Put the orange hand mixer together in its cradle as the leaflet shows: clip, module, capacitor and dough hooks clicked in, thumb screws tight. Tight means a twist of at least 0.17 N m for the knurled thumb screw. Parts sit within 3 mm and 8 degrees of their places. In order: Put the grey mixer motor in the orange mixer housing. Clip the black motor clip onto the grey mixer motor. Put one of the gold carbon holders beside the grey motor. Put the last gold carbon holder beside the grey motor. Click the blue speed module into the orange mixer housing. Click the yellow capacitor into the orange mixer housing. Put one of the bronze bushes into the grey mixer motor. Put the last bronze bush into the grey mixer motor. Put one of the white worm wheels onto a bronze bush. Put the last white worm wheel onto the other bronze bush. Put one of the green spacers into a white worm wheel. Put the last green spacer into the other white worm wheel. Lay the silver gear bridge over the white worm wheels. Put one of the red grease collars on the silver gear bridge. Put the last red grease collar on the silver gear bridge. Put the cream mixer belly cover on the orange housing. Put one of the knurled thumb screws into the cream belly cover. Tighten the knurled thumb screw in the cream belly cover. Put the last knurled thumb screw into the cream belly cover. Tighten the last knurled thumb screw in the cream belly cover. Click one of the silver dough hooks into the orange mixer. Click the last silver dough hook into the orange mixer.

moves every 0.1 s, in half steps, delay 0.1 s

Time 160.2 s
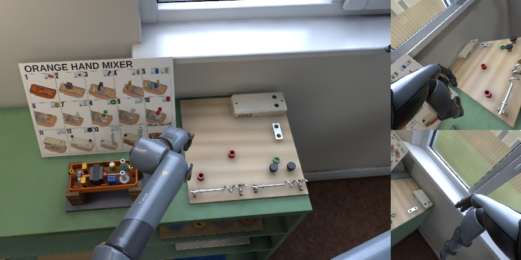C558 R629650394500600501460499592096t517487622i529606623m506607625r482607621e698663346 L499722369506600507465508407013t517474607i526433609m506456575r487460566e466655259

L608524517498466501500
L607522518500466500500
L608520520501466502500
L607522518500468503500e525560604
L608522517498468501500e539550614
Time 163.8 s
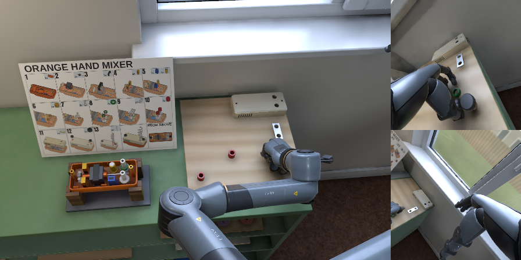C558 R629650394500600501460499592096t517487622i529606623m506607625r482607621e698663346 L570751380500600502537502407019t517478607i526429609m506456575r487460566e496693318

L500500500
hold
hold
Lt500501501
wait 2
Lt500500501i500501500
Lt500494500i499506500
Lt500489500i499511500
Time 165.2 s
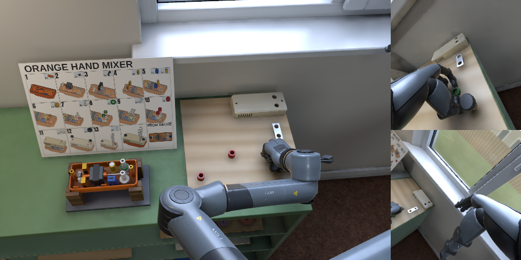C558 R629650394500600501460499592096t517487622i529606623m506607625r482607621e698663346 L570751380500600502537502407007t518470607i525437608m506456572r487460564e496692318

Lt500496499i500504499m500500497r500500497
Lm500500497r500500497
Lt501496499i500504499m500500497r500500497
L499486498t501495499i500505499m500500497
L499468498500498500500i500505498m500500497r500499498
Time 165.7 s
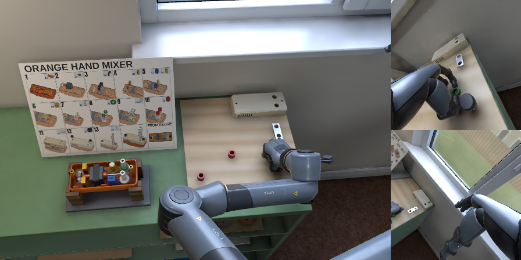C558 R629650394500600501460499592096t517487622i529606623m506607625r482607621e698663346 L571751380500600502537502407006t517469607i525437608m506456567r487460559e496692318

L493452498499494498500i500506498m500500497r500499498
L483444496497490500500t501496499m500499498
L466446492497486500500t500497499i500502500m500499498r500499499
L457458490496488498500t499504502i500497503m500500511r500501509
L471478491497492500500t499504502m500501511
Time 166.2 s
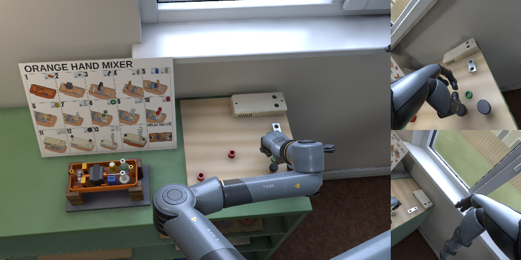C558 R629650394500600501460499592096t517487622i529606623m506607625r482607621e698663346 L565738379501600501544500410000t518463605i525443607m506455564r487458557e494689318

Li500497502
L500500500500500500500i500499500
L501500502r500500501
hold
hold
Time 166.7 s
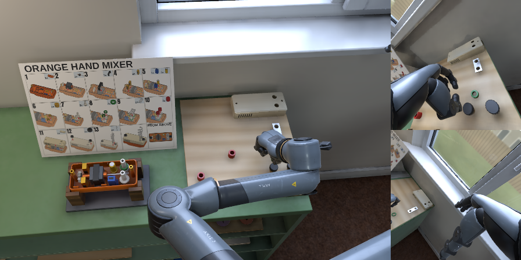C558 R629650394500600501460499592096t517487622i529606623m506607625r482607621e698663346 L563736378501600500546499411003t517467607i525440609m506456575r487460567e491688316

L512508505501506502500t500502500i500498500
L529516512503512503500t500508501i501492500
L533518513503514503500t500512501i501489500
L529514512503512500500t500509501
L517508507t500504499
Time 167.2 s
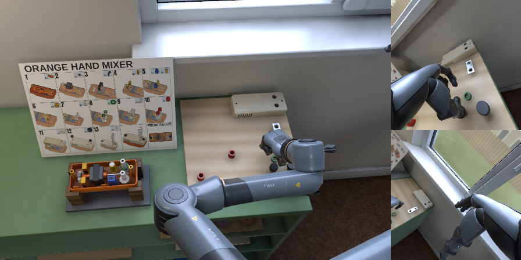C558 R629650394500600501460499592096t517487622i529606623m506607625r482607621e698663346 L568739381499600501539501408016t517476608i526431609m506456575r487460567e494689318

Lt500501499
hold
hold
hold
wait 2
L497518500501502502500
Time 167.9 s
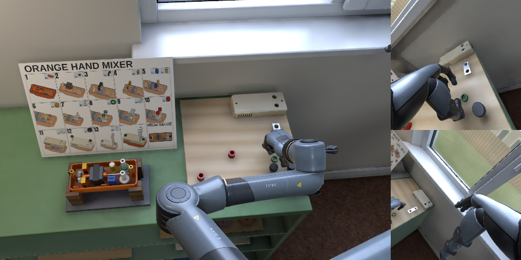C558 R629650394500600501460499592096t517487622i529606623m506607625r482607621e698663346 L570740381500600502537502407020t517478607i526429609m506456575r487460567e495689319

L497534500
L497538500
L499534498e500508497
L499528498
L500522500
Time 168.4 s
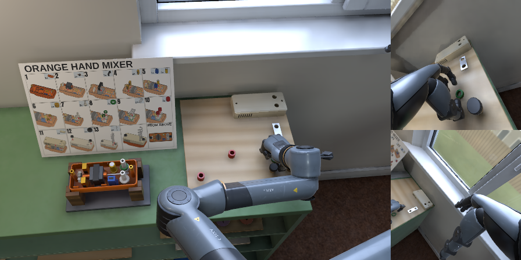C558 R629650394500600501460499592096t517487622i529606623m506607625r482607621e698663346 L569748381499600502537502407020t517479607i526429609m506456575r487460567e495692318

L500516500
L500510500
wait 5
L500502500
hold
L500500500
Lt500501501
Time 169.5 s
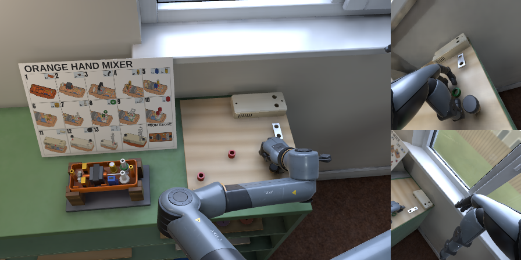C558 R629650394500600501460499592096t517487622i529606623m506607625r482607621e698663346 L569751381499600502537502407020t517479607i526429609m506456575r487460567e496693318

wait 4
Lt501498500i500502500
Lt500492500i499508500
Li499506500
Lt500498499i500502499m500500499r500500499
Lt501497498i500502498m500500497r500500497
Lt501496498i500504498
